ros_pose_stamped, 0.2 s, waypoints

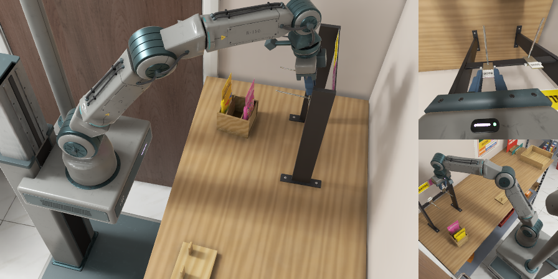R 646 207 340, 25 1 -97, -4 100 0, 25. Base. Camera 612 -734 1256, -15 60 -78, 97 25 0
pose: {position: {x: 0.6455, y: 0.2071, z: 0.3398}, orientation: {x: -0.019, y: 0.992, z: 0.002, w: 0.125}}
gripper: {position: 0.0250}
base: {forward: 0.0000, left: 0.0000, turn_left: 0.000}

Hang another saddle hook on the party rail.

pose: {position: {x: 0.6455, y: 0.2071, z: 0.3218}, orientation: {x: -0.019, y: 0.992, z: 0.002, w: 0.125}}
gripper: {position: 0.0000}
